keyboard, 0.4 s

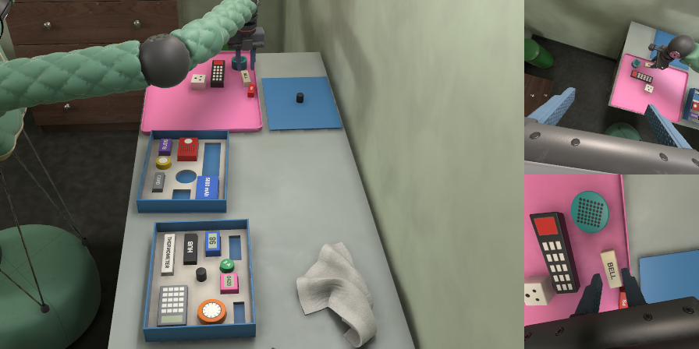R -37 907 1599, 0 100 0, 99 0 16, 31. L -330 488 1805, 43 90 6, 14 0 -99, 110. Base. Camera 966, 1 65 76, 100 -2 0

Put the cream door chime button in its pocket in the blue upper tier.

R> f23
